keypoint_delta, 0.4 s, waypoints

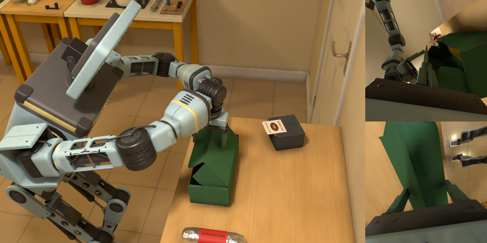R 41 964 1061, -5 100 1, -97 -5 24, 89. L 31 973 1179, -23 1 -97, 64 75 -15, 2. Base. Camera 1132, -3 63 77, 100 5 0

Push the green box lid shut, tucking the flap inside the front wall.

R500504500488499503512501497 L502499510508507498492489502 B499499500
